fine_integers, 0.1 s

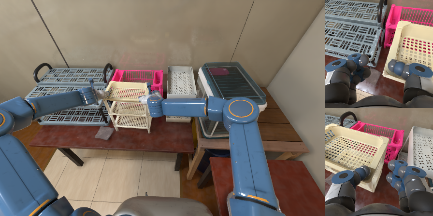R 647 104 368, 83 27 -49, 31 -95 0, 33, tips 0 -28 116, 16 27 118, -15 27 117. L 646 399 364, 73 24 -64, 31 -95 0, 33, tips 0 28 108, 15 -27 109, -15 -27 109. Camera 59 4 917, 67 3 -74, 5 -100 0
64713,10425,36782,-25553,-4018,-14861,3266,0,-2838,11573,1560,2669,11755,-1539,2708,11729,64610,39869,36443,-26971,-4331,-12650,3263,0,2839,10776,1519,-2665,10886,-1518,-2703,10901

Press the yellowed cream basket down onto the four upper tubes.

64783,10414,35844,-25592,-4033,-14822,3302,0,-2912,11570,1559,2697,11765,-1538,2671,11702,64622,39921,35457,-26985,-4335,-12595,3305,0,2930,10839,1519,-2675,10880,-1518,-2760,10943
